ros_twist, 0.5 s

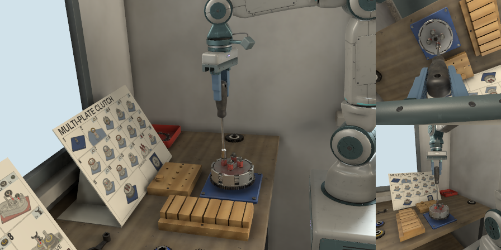R 424 66 1108, -1 0 -100, 33 95 0, 31. Base. Camera 230 1056 1402, 27 -90 -35, -96 -26 -6

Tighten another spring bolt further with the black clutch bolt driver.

twist: {linear: {x: -0.002, y: -0.001, z: -0.004}, angular: {x: -0.01, y: -0.01, z: -1.77}}
gripper: {position: 0.021}
cmd_vel: {linear: {x: 0.000, y: 0.000}, angular: {z: 0.000}}
